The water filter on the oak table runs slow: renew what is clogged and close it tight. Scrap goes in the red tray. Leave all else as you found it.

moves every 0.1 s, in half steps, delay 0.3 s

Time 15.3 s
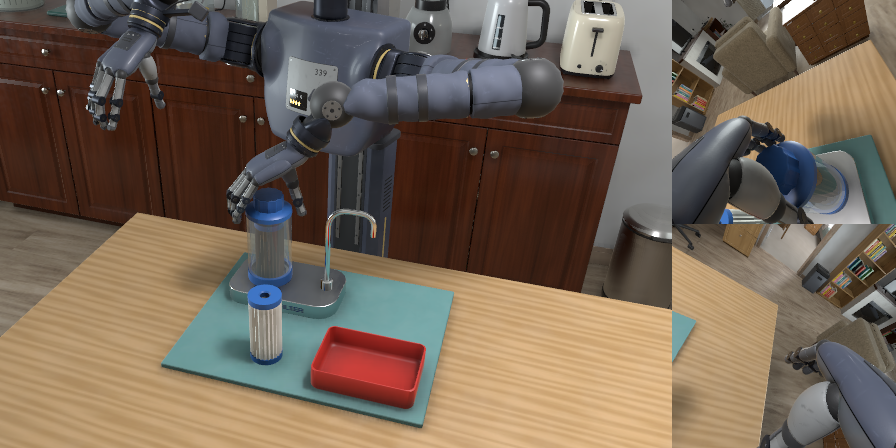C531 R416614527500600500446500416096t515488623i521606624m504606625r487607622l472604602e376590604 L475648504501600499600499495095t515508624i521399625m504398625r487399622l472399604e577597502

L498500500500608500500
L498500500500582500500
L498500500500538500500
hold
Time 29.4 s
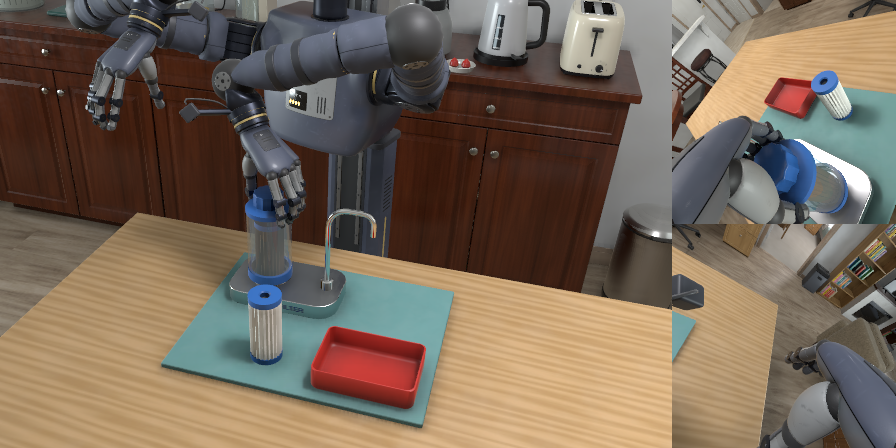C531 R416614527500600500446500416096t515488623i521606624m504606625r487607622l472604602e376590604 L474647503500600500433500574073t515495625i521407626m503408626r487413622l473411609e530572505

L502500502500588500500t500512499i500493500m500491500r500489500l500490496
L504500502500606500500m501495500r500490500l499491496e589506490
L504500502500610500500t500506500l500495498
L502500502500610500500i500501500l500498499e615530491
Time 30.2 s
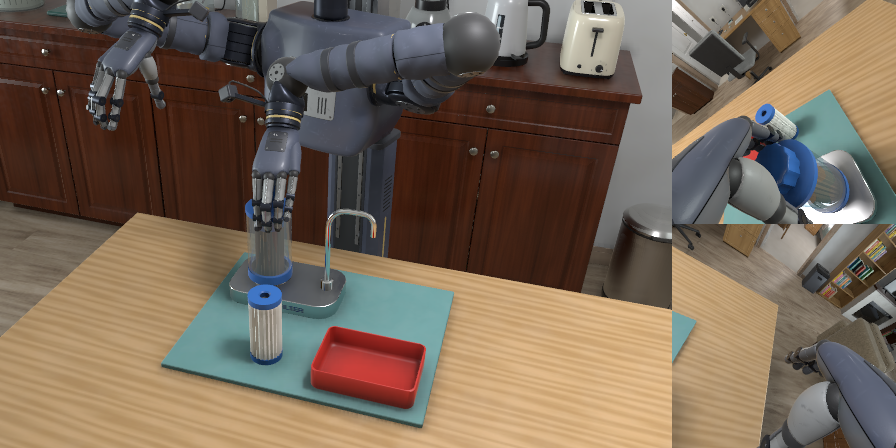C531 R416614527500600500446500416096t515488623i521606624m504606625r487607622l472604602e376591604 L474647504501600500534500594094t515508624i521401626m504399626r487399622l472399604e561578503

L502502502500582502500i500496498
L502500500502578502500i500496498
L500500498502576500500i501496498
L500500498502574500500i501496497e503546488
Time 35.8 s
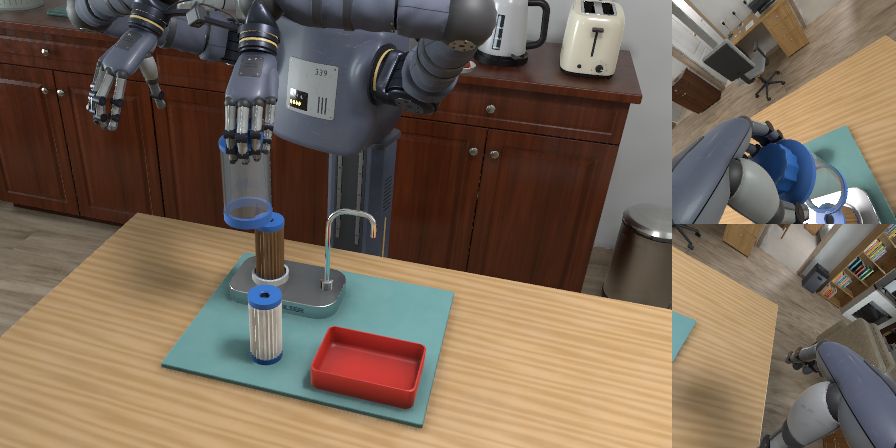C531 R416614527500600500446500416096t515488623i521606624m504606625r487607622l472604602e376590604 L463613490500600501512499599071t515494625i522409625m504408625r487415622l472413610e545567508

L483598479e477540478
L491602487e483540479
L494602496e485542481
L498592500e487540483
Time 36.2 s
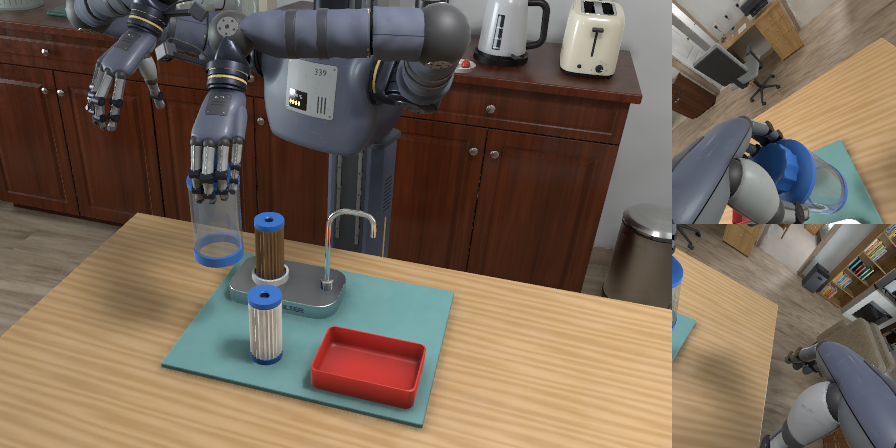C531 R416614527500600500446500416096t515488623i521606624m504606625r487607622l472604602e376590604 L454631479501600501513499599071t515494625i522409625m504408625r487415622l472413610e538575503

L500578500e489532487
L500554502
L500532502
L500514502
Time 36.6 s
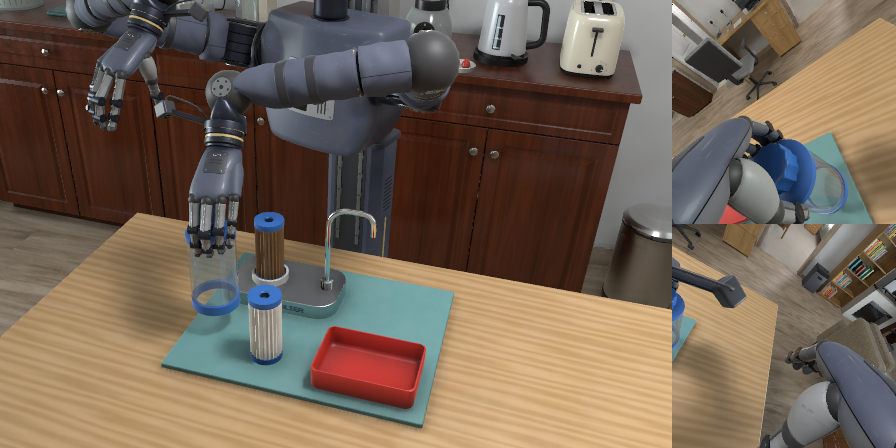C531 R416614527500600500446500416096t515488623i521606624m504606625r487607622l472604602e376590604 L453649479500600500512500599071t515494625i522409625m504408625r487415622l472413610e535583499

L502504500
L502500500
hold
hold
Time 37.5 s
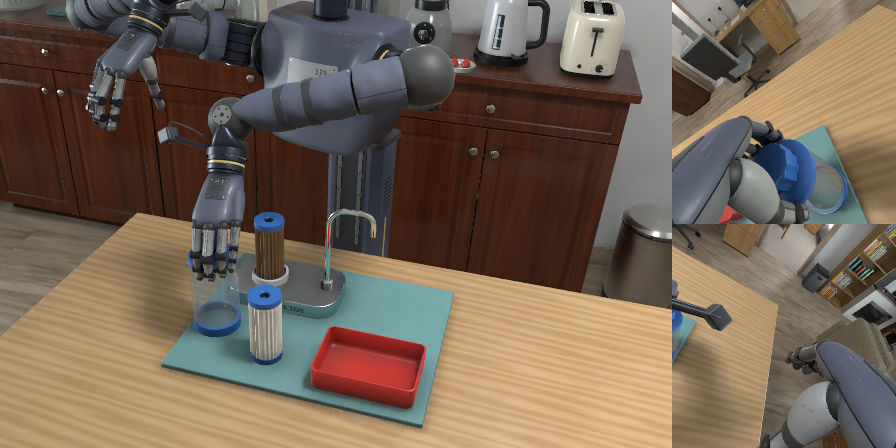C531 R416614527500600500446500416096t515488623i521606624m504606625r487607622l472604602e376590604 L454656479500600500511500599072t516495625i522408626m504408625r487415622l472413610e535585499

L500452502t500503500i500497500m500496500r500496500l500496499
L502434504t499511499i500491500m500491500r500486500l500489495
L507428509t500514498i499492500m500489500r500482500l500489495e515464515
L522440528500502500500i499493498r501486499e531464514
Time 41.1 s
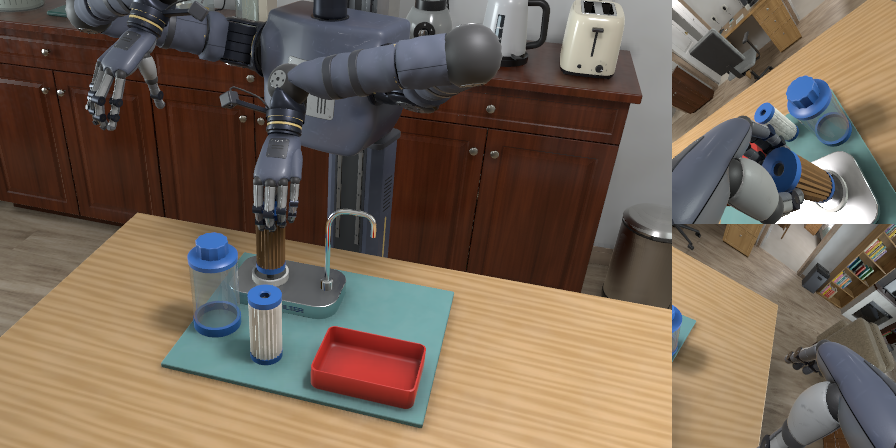C531 R416614527500600500446500416096t515488623i521606624m504606625r487607622l472604602e376590605 L477645498500600500513500599042t515479624i522422626m504422626r488430621l473428609e555578502

L558502408500498500500e569528511
L562504412
L566502416
L569504418
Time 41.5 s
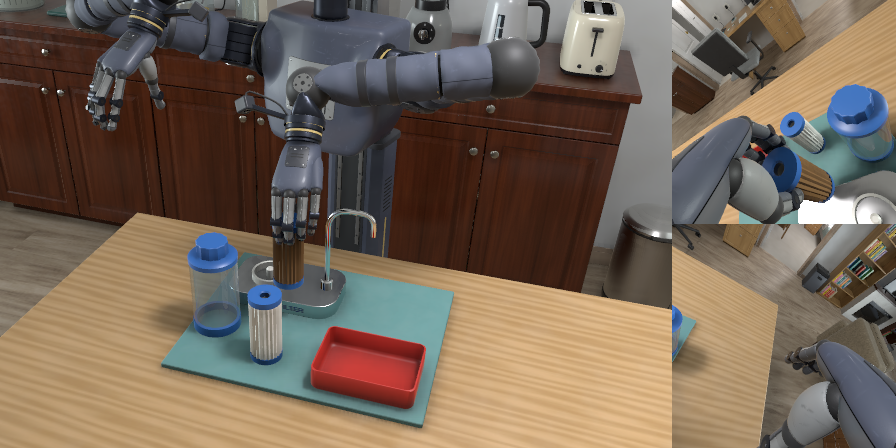C531 R416614527500600500446500416096t515488623i521606624m504606625r487607622l472604602e376590605 L487645480500600501513499599042t515479624i522422626m504422626r488430621l473428609e571584503

L573504421e555530520
L577504423498498500500e549526521
L575502429e543528519
L564502442e531524514
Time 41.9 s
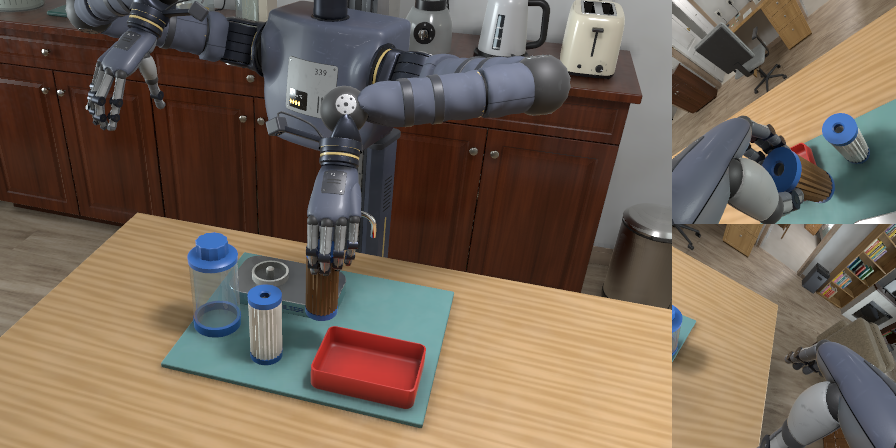C531 R416614527500600500446500416096t515488623i521606624m504606625r487607622l472604602e376590605 L502646462500600501512499599042t515479624i522422626m504422626r488430621l473428609e584591507

L547500459e523516512
L526500478
hold
hold
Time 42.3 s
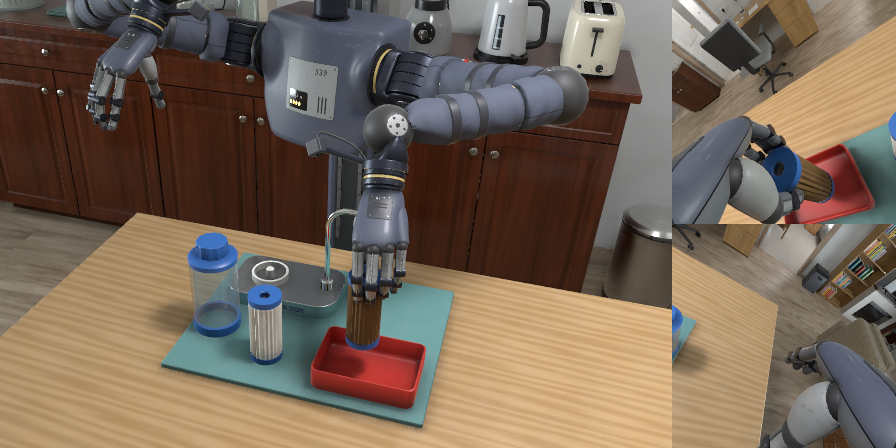C531 R416614527500600500446500416096t515488623i521606624m504606625r487607622l472604602e376590604 L516647449500600500512500599042t515479624i522422626m504422626r488430621l473428609e592596511

hold
hold
hold
L500520502
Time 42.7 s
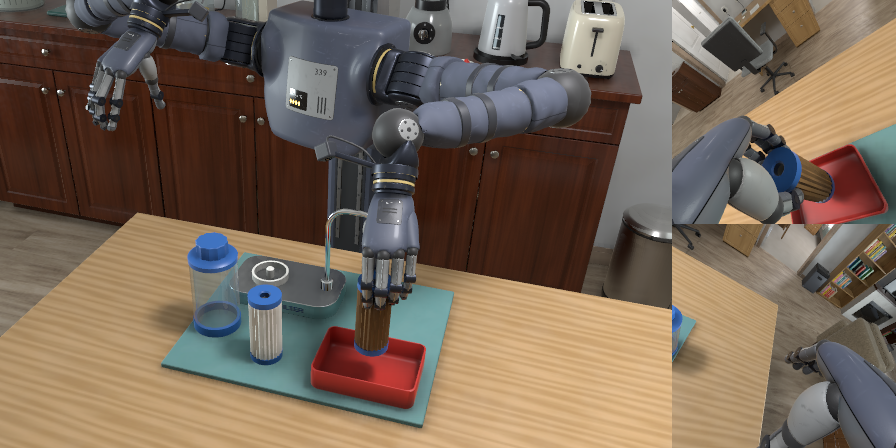C531 R416614527500600500446500416096t515488623i521606624m504606625r487607622l472604602e376590604 L517647448500600500512500599042t515479624i522422626m504422626r488430621l473428609e592597511

L500544502
L502558500e498524494
L500556500e498524494
L500542500
L500524502500500500500
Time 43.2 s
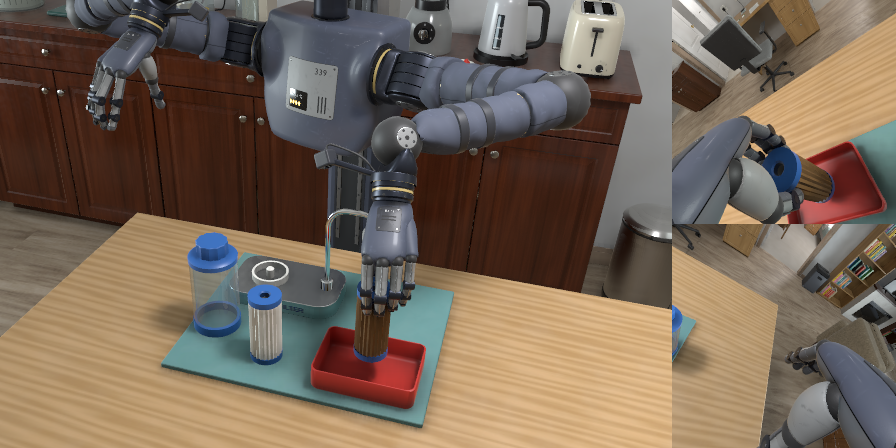C531 R416614527500600500446500416096t515488623i521606624m504606625r487607622l472604602e376590604 L517653448500600500512500599042t515479624i522422626m504422626r488430621l473428609e592600510

L500510502
hold
hold
hold
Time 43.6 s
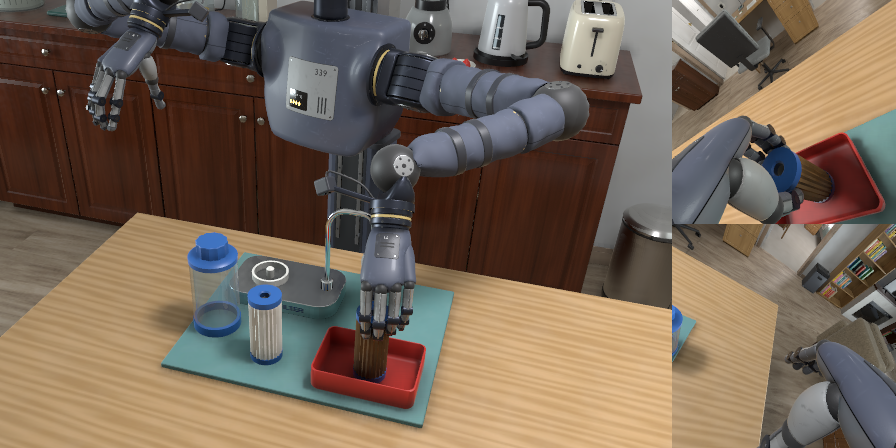C531 R416614527500600500446500416096t515488623i521606624m504606625r487607622l472604602e376590604 L517662448500600500512500599042t515479624i522422626m504422626r488430621l473428609e592602510

Lt501480495i499513498m500508498
L500498500t500499500i500500501m500501500
L500496500500498500500t500501500i500498500m500498500r500498500l500498500
L500492500t500502500i500498500m500497500r500497500l500497500
L500472502t500503500i500497500m500496500r500495500l500495500
L498452502t500510500i500493500m500493500r500489500l500488500
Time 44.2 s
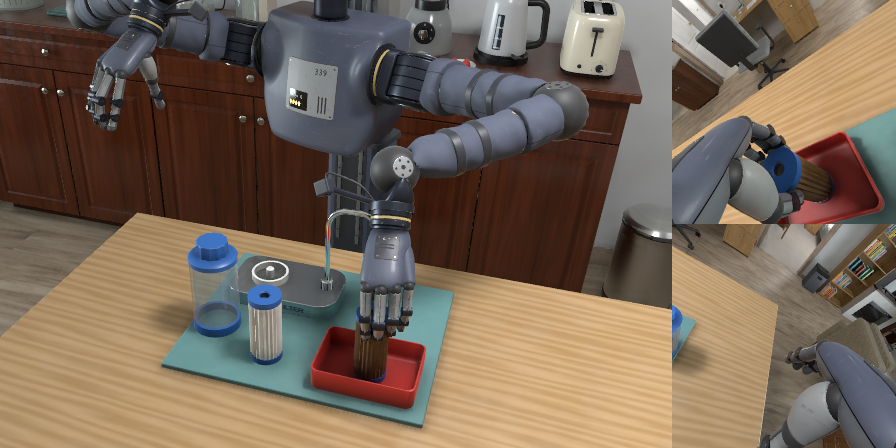C531 R416614527500600500446500416096t515488623i521606624m504606625r487607622l472604602e376590604 L517661448500600500511500599046t515481624i522420626m504420626r488429621l473428609e592602509

L488444505t500519499i500486499m500486499r500482500l500484500
L471450508500502500500t500522500i499483500m500480500r500477500l500482497
L441468514t500521498i500482498m500482499r500479500l500484494
L416488521t500512498i500490498l500488495e438466470
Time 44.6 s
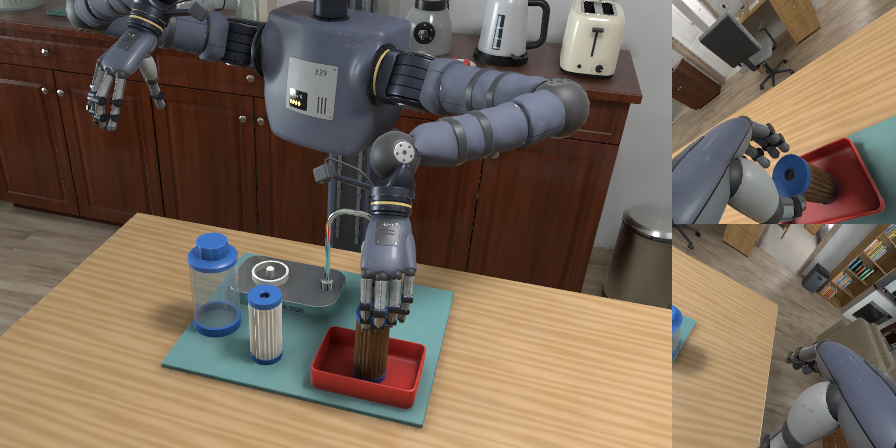C531 R416614527500600500446500416096t515488623i521606624m504606625r487607622l472604602e376590604 L516653449500600500511500599066t515492624i522412626m504411626r488417622l472414609e592600510

L404502526500502498500m500497500r500493500l500493496e424466467
L400506526r500496500l499495497e420472469
L402510528e416480470
L406510526500502502500l500499500e417484477
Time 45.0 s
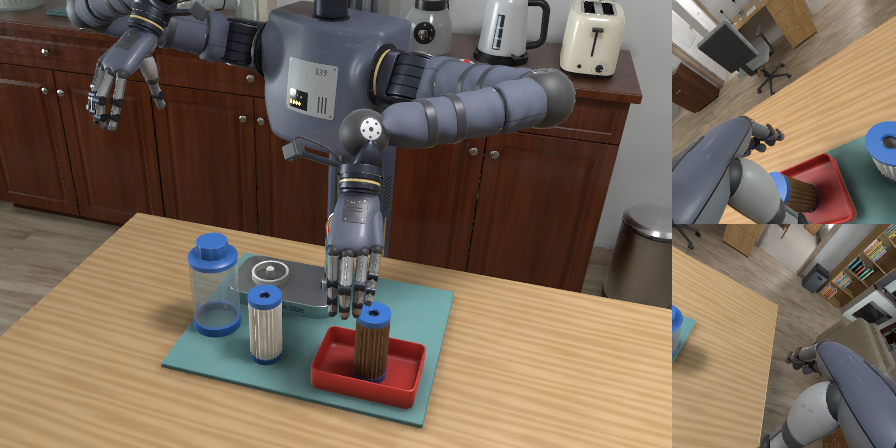C531 R416614527500600500446500416096t515488623i521606624m504606625r487607622l472604602e376590604 L500649453500600500512500599096t515512623i521397625m504394625r488395622l472398603e580593504

L422508521l500501501
L443508516l500500501
L469502508
L492500503
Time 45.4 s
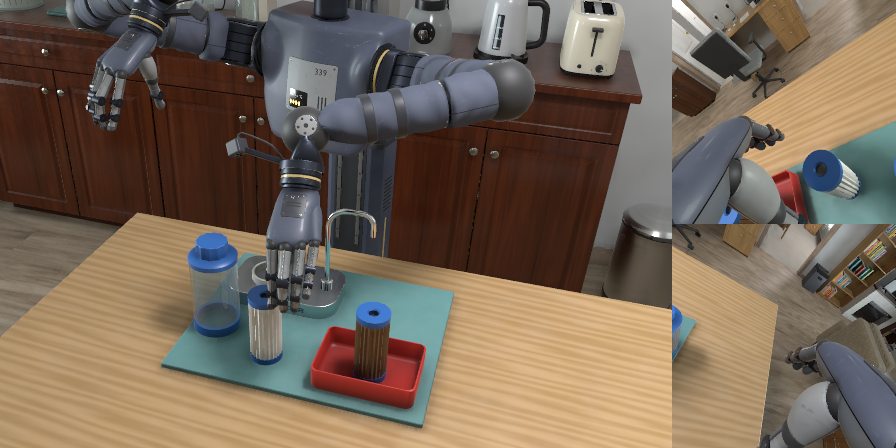C531 R416614527500600500446500416096t515488623i521606624m504606625r487607622l472604602e376590604 L480651458500600500513500599096t515513623i521397625m504394626r488393622l472396602e562590499

hold
hold
hold
hold
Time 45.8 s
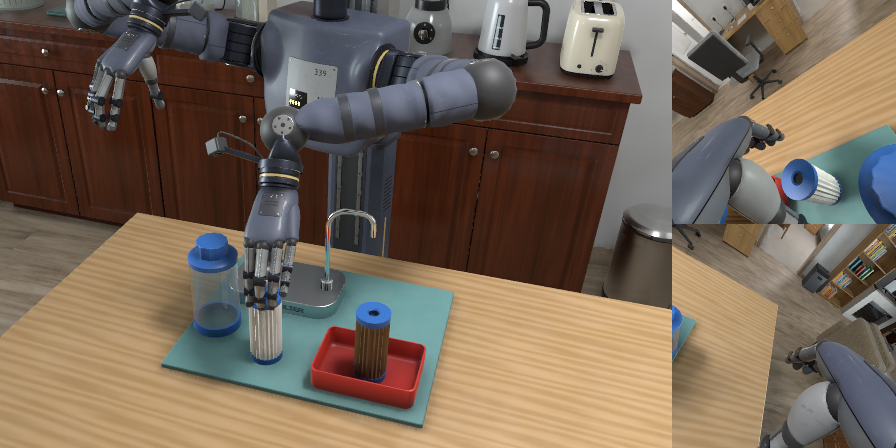C531 R416614527500600500446500416096t515488623i521606624m504606625r487607622l472604602e376590604 L476651459500600500513500599096t515513623i521397625m504394626r488393622l472397603e559590498

hold
hold
hold
L500516500t500487502i500507501m500507500r500508500l500506503
L500534500t500482502i500511501m500512500r500512500l500510505
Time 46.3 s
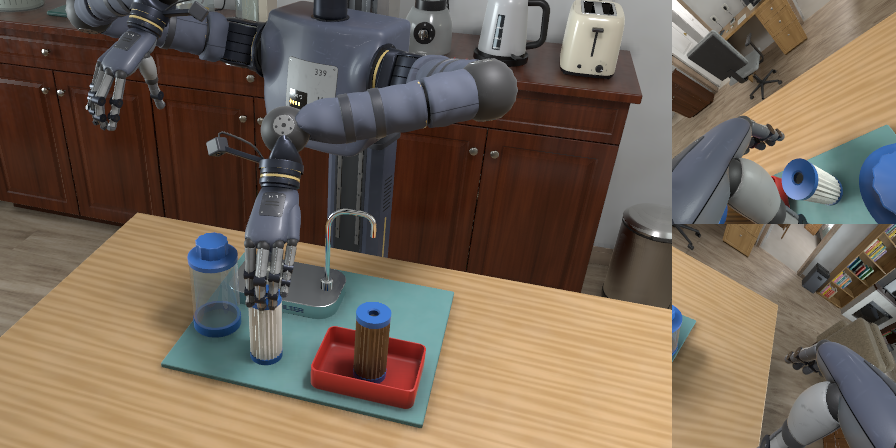C531 R416614527500600500446500416096t515488623i521606624m504606625r487607622l472604602e376590604 L476651459500600500513500599096t515513623i521396625m504394626r488393622l472397603e559590498

L500546500t500484501m500511500r500511500l500511505
L500546500t500489500i500505498m500511500r500511500l500511503e494512496
L502534500t500488500i500506499m500512500r500511500l500512501
L500518502t500487500i500510500m500512500r500511500l500511500
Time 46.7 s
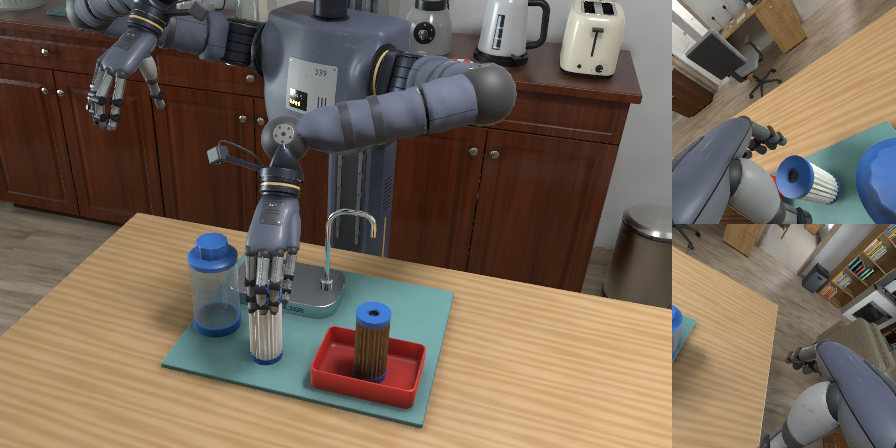C531 R416614527500600500446500416096t515488623i521606624m504606625r487607622l472604602e376590604 L476658459500600500513500599075t515496625i521408627m504405626r488404622l472407608e558593497

Lt500488500i500512500m500512500r500511500l500510499
L500502500t500491500i500511500m500512500r500512500l500505500
Lt500504500i500512500r500512500l500505500
Lt500495499i500503500m500502499r500504500l500500501
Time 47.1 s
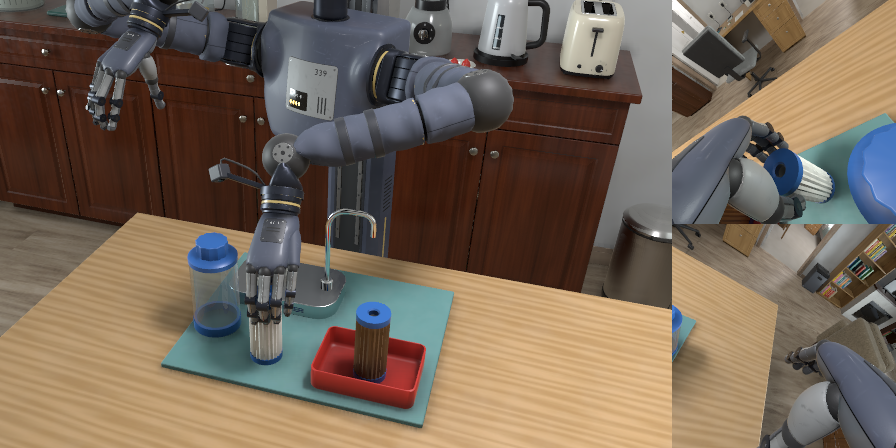C531 R416614527500600500446500416096t515488623i521606624m504606625r487607622l472604602e376590604 L476663459500600500513500599046t515482625i521420626m504421626r488420622l472424609e557594497

Lt502476494i499507498m500504498l500499500
Lt503460487i499513496m500506497
Lt504460485i499520495m501511496
L500496500i499524495m501516496r500502500l500502500
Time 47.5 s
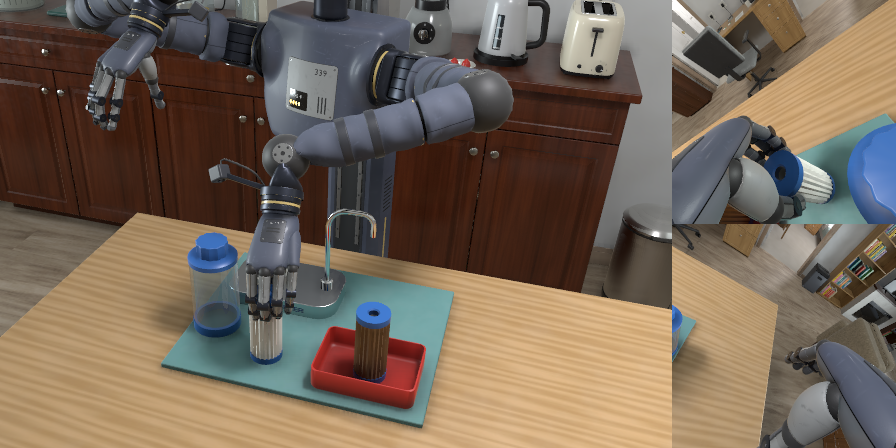C531 R416614527500600500446500416096t515488623i521606624m504606625r487607622l472604602e376590604 L476663459500600500513500599043t516480624i521422625m504422626r488427622l472425609e557594497

L500480500t503465487
L500458504
L501432516t502464487
L500416534
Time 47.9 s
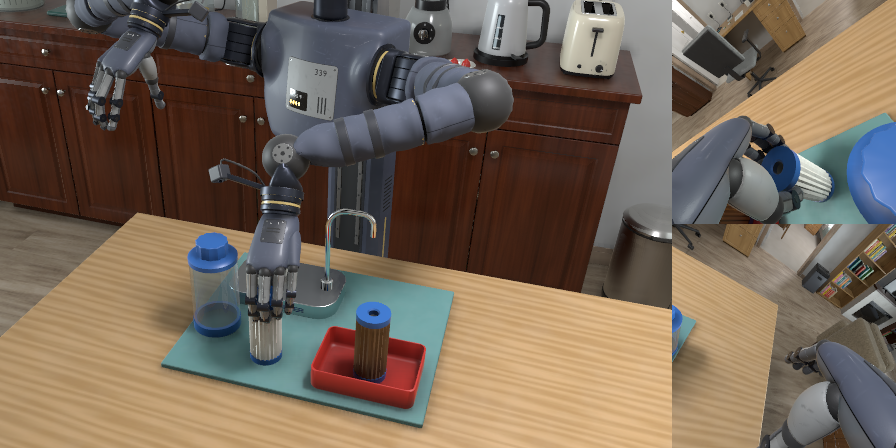C531 R416614527500600500446500416096t515488623i521606624m504606625r487607622l472604602e376590604 L476660459500600500513500599042t516478624i521421625m503421626r488428622l472426609e558593497

L498432562e507462514
L494458586e501464512
L493480600e493474508
L495494608e488478505
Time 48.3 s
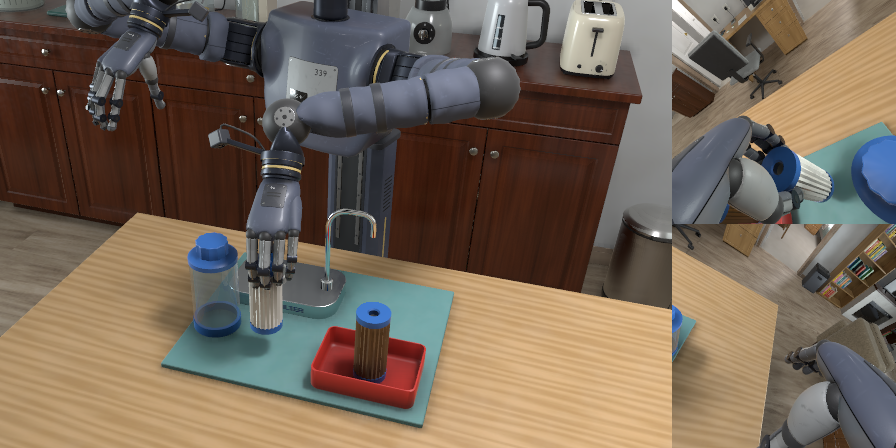C531 R416614527500600500446500416096t515488623i521606624m504606625r487607622l472604602e376590604 L476646469499600499513501599042t516478624i521421625m503421626r488429622l472427609e560587499

L497500612e476478506
L495502608e470478504
L496508588e468484502
L496514564e472490500
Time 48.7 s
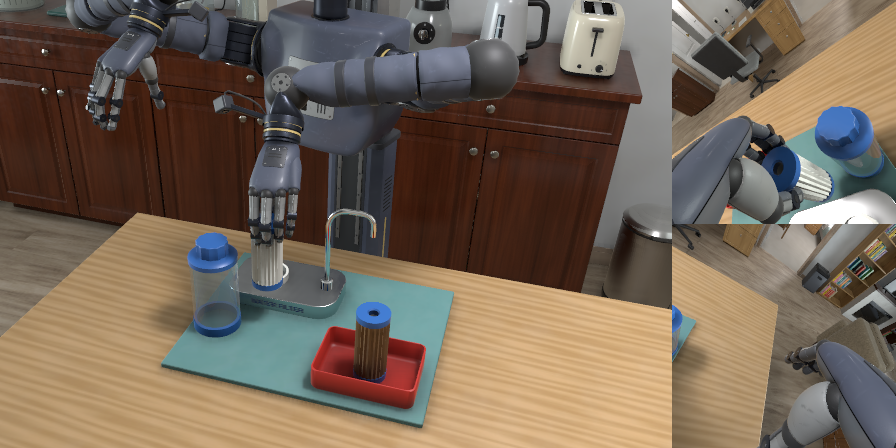C531 R416614527500600500446500416096t515488623i521606624m504606625r487607622l472604602e376590604 L475644492500600499513501599042t516478624i521421625m503421626r488429622l472427609e557581501

L498512534
hold
hold
L500498500502502500500
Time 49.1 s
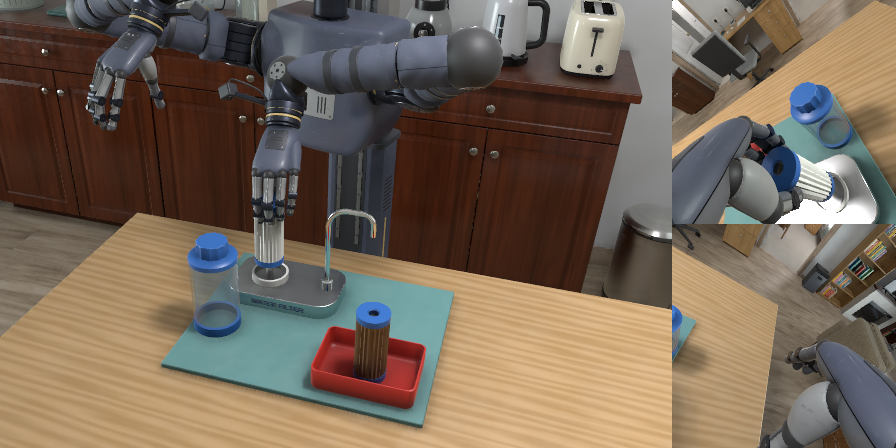C531 R416614527500600500446500416096t515488623i521606624m504606625r487607622l472604602e376590604 L474646503500600499513501599042t516478624i521421625m503421626r488429622l472427609e552579501

hold
hold
L502510502
L502518502
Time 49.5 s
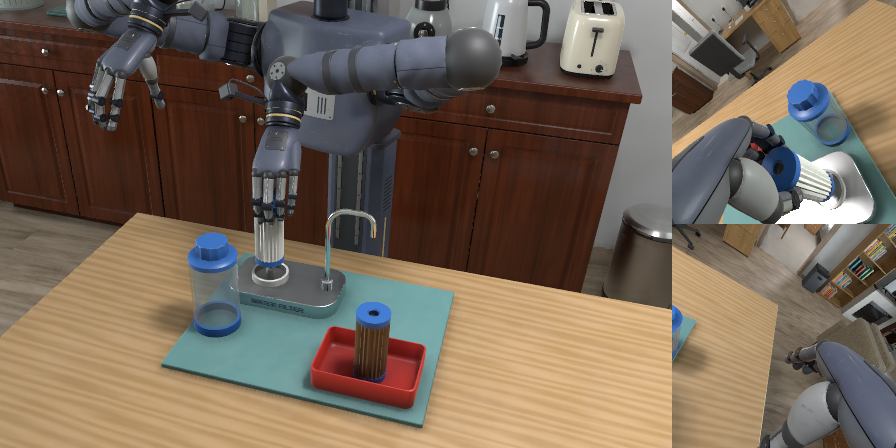C531 R416614527500600500446500416096t515488623i521606624m504606625r487607622l472604602e376590604 L474646503500600500514500599042t516478624i521421625m503421626r488429622l472427609e552579501

L502522502t501464487
L500522500
L500522500
L500520500
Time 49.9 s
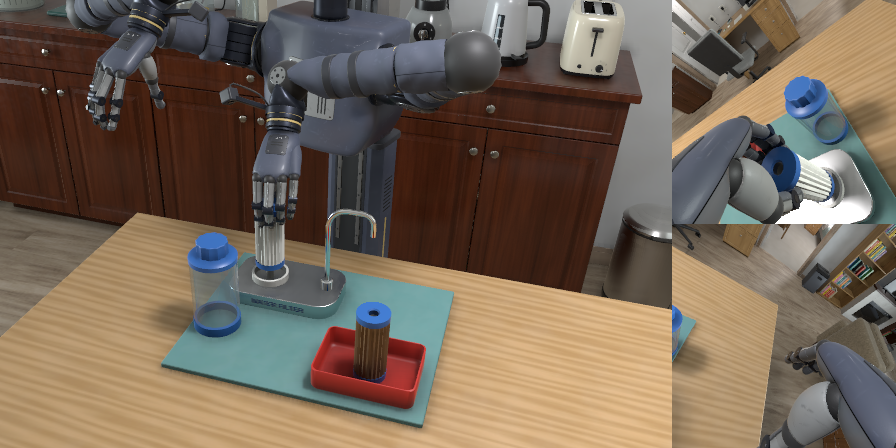C531 R416614527500600500446500416096t515488623i521606624m504606625r487607622l472604602e376590604 L475649504500600500514500599042t515478624i521421625m503421626r488429622l472427609e551581500

L500520502
L500520500
L500512500
hold
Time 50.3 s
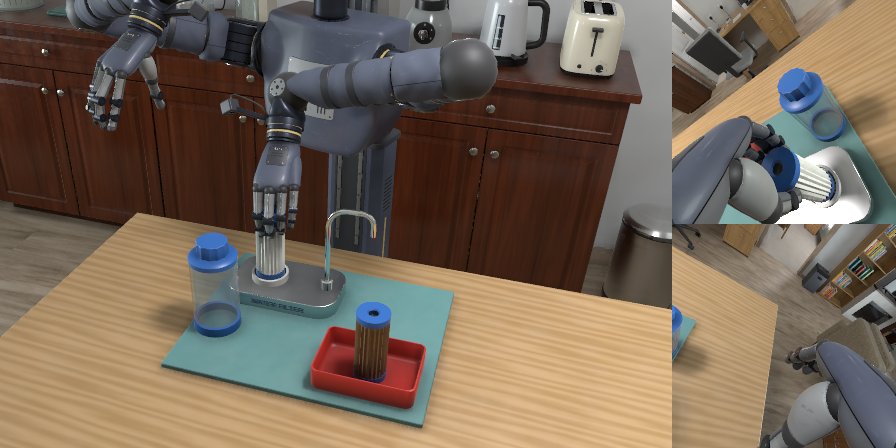C531 R416614527500600500446500416096t515488623i521606624m504606625r487607622l472604602e376590604 L474655504500600500514500599042t514478624i521421625m503421626r488429622l472427609e550583499

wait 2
Lt501481495i500512498m501509498
L502500500500498500500t499500500i500501500m500501500
L502498500t500501500i500498500m500499500r500498500l500498500
L500492500t500502500i500497500m500497500r500497500l500497500
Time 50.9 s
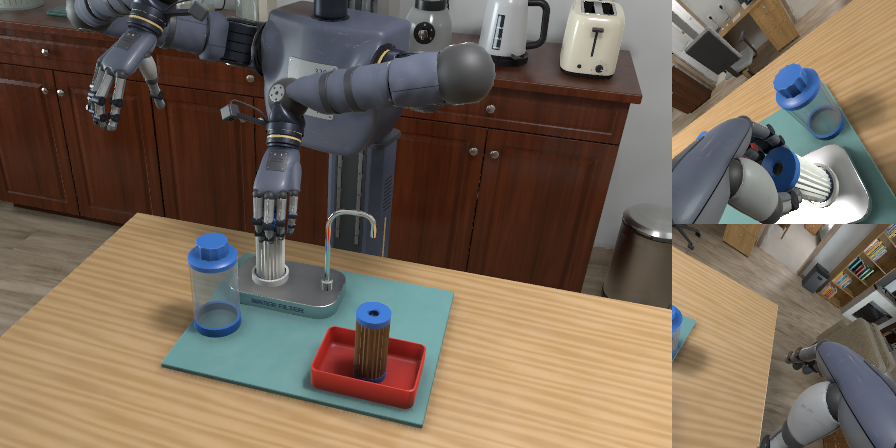C531 R416614527500600500446500416096t515488623i521606624m504606625r487607622l472604602e376590604 L474656504500600500514500599043t514478624i521421625m504421626r488429622l472427609e550584499

L500472500t500502500i500496500m500496500r500495500l500495500e505480508
L498448498t500511500i500493500m500493500r500489500l500489500
L491430489500494500500t501519500i500486500m500486500r500485500l500483498
L479426477500488500500t501523500i500481500m500480500r500482500l500480495
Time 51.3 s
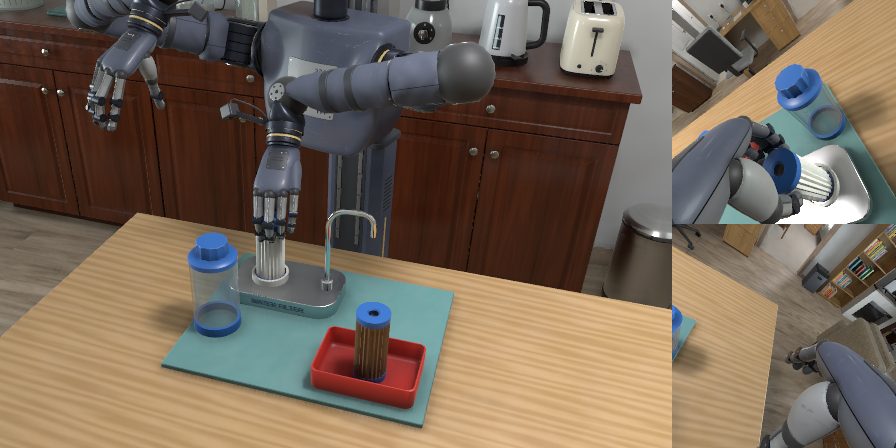C531 R416614527500600500446500416096t515488623i521606624m504606625r487607622l472604602e376590604 L474653504500600500513500599050t514482624i521418625m504418626r488425622l472423609e550582499

L459446451500484498500t501521498m500483499r500480499l500483493
L440472430500482498500i500492498e448490503
L431490421500480500500t500505499r500491499e434498502
L433500421500480500500r500495500e432508500
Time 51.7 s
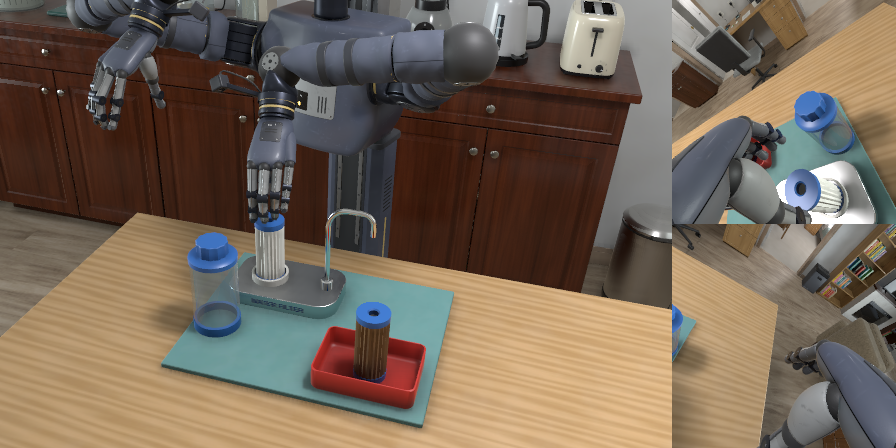C531 R416614527500600500446500416096t515488623i521606624m504606625r487607622l472604602e376590604 L468639496500600500504500600096t515510624i521398625m503396625r488400622l472399604e548577502

L446510436498484500500
L461516453498488502500
L480512475498492502500
hold
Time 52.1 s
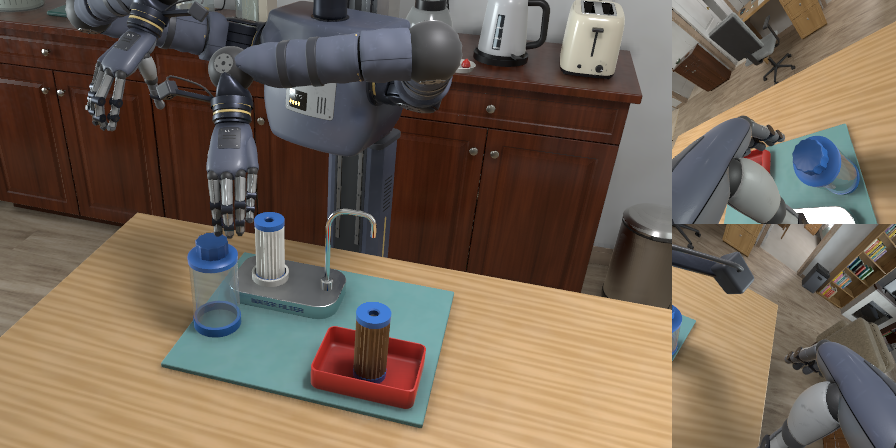C531 R416614527500600500446500416096t515488623i521606624m504606625r487607622l472604602e376590604 L456639482501600501491499600096t515512623i521398625m503394625r487393621l473399604e534578502

hold
hold
L500518500t500496501i500499500m501504500r500504500l499499500
L500538500t500493502i500502500m501503500
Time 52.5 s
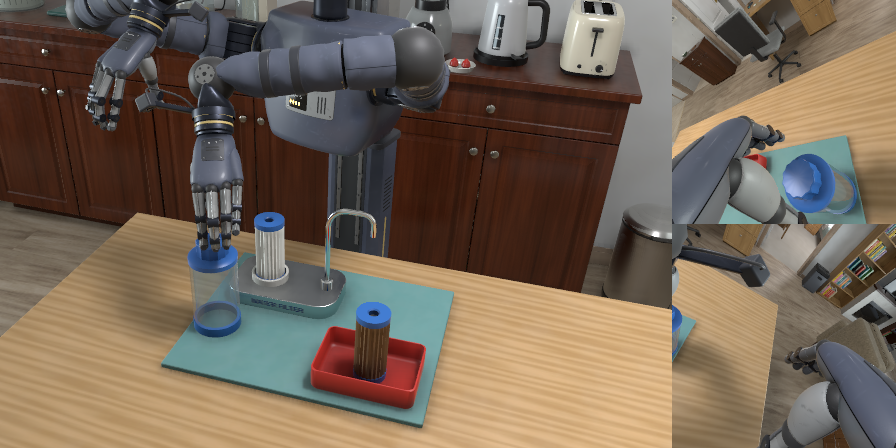C531 R416614527500600500446500416096t515488623i521606624m504606625r487607622l472604602e376590604 L454640479500600500488500599096t515512623i521398625m503394625r487393622l473399604e531580501

L502556500t500497501i500499500m500503500r500503500
L502562498i500499500e493522491
L500554500
L500536502
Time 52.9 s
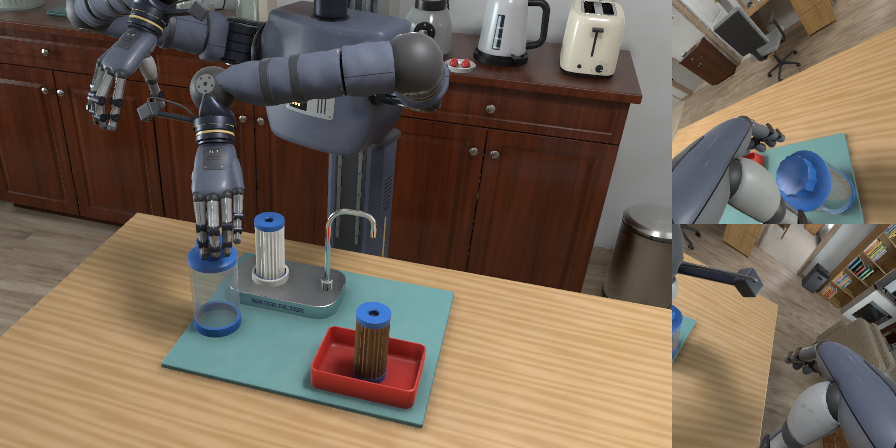C531 R416614527500600500446500416096t515488623i521606624m504606625r487607622l472604602e376590604 L454647479500600500488500599095t515507624i521399626m504397625r488397622l472398604e530583500

L500518502
hold
hold
Lt500496500i500502500m500505500r500504500l500501501
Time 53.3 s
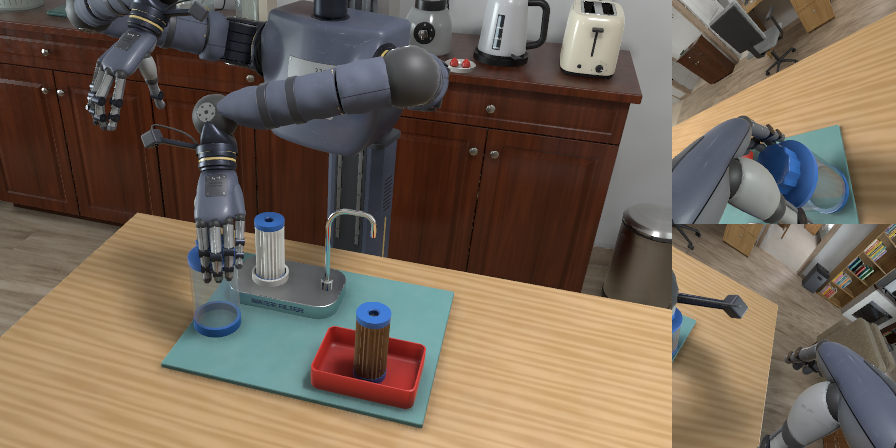C531 R416614527500600500446500416096t515488623i521606624m504606625r487607622l472604602e376590604 L454656479500600500488500599096t515508624i521398625m504398625r488397622l472398604e529586499

L500498500500502500500t500488500i500510500m500513500r500512500l501507504
Lt500489500m500513501r500512500l501509504
L500500500500500500500t500490499i500493498m500512500r500512500l501509504
Lt500499500i500493499m501500500r500503500l500504502
L500496500t500484501i500507501m500503500
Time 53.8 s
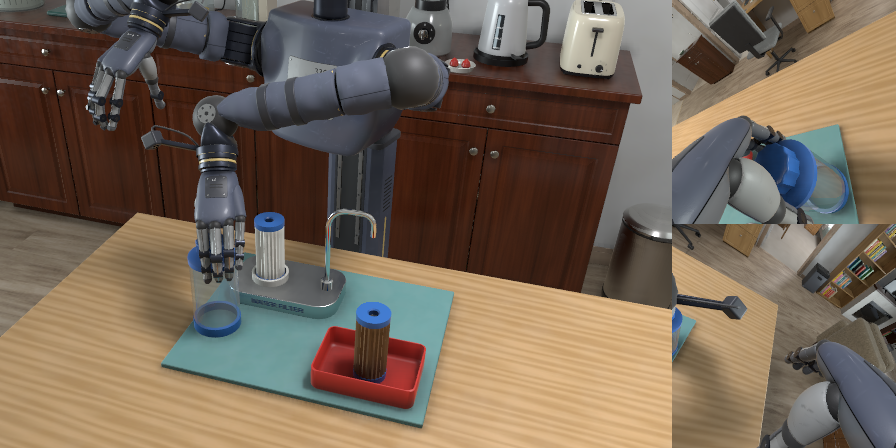C531 R416614527500600500446500416096t515488623i521606624m504606625r487607622l472604602e376590604 L454656478500600500489500599078t515500625i521406627m504407625r488406622l472403606e529586499

L500480500500502500500t501468498i499520502m500508499
L500458500500504500500t502458493i499523500m500514498
L502430502500508500500t502461493m501516498
L502406502500510500500t502461492i500522500m501518498r500501500l500501500e523458516
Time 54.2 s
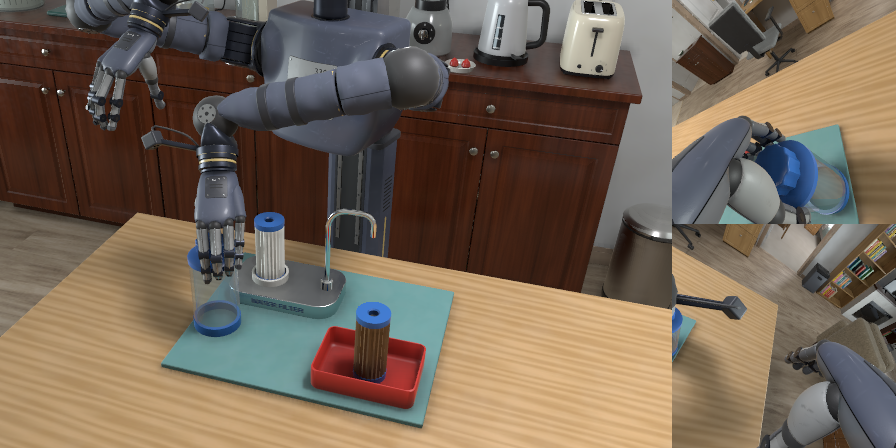C531 R416614527500600500446500416096t515488623i521606624m504606625r487607622l472604602e376590604 L454654478500600500489500599072t515493625i521406626m504407626r488411622l473409609e529586499

L504392506500512500500e527452520
L507388510500514500500e529454520
L515392517500514500500e533458518
L522400526500512500500e535460518
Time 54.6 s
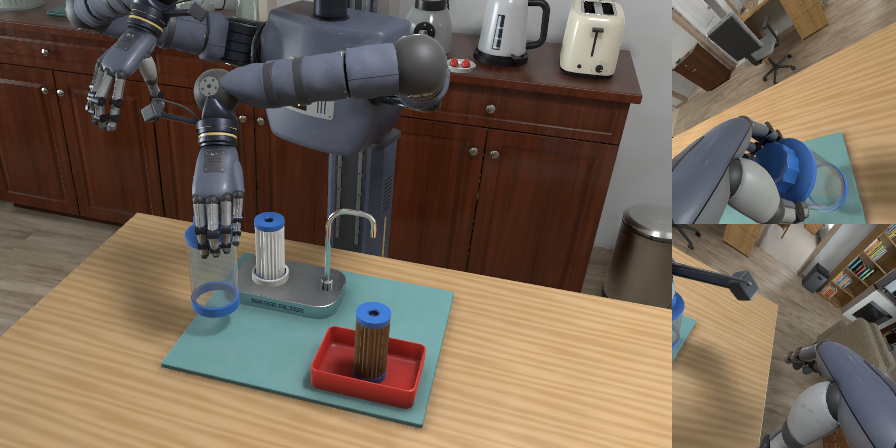C531 R416614527500600500446500416096t515488623i521606624m504606625r487607622l472604602e376591604 L454639479500600500495500600071t516492625i521406626m504407625r488411622l473412609e534578502

L535422542500512500500e545468517
L548448559500514500500e555478514
L559476572500514500500e563488510
L565494576500512500500e563492510
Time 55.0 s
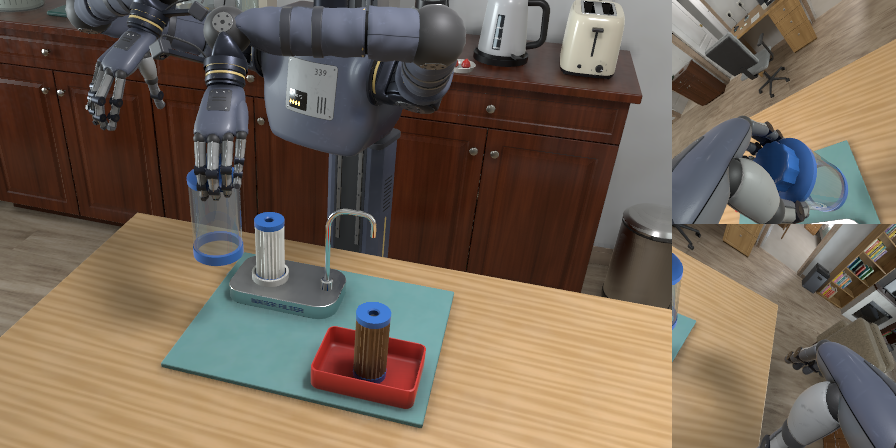C531 R416614527500600500446500416096t515488623i521606624m504606625r487607622l472604602e376590604 L458617483500600500505500600071t516492625i521406626m504407625r488411622l473414610e542569506

L556508566500510500500e552498507
L541514549502506498500e536502504
L520512525502502498500
hold
